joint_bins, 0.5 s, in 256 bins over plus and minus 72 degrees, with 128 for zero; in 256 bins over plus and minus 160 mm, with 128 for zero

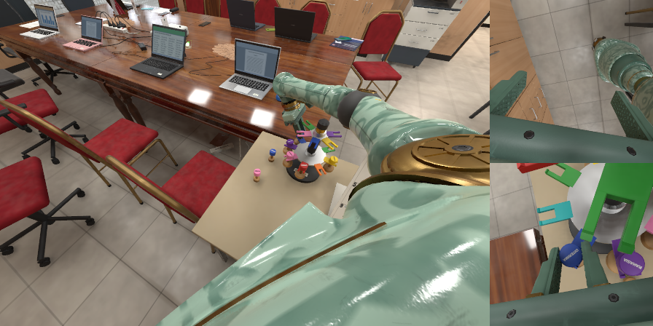R joints 61 53 -64 52 110 -133 23, 405 -563 917, -49 -21 -85, -38 92 -1, 26. L joints 120 2 56 113 2 135 1, 169 502 1313, 0 0 -100, 0 -100 0, 110. Torso joints 394. Base. Head -37 53. Camera 107 -45 1423, 49 -36 -79, -60 -80 0

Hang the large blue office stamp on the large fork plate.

126 129 128 130 127 130 128 36 128 128 128 128 128 128 128 255 128 128 128 128 128 128
